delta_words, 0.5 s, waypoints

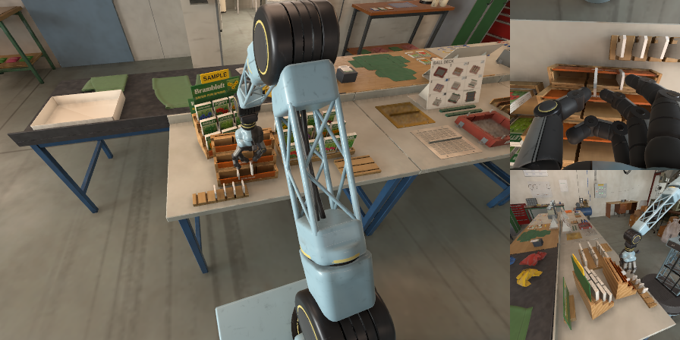R -18 719 747, 4 100 1, -98 4 -20, 14, tips 0 -19 176, 30 60 178, 0 18 178, -30 -25 119. Base. Camera 859, 0 73 68, 100 0 0

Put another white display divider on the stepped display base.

R left 1 down 1 away 10 tipnear 13 open 1t500500500i500500500m500500500r500500501 B500500500
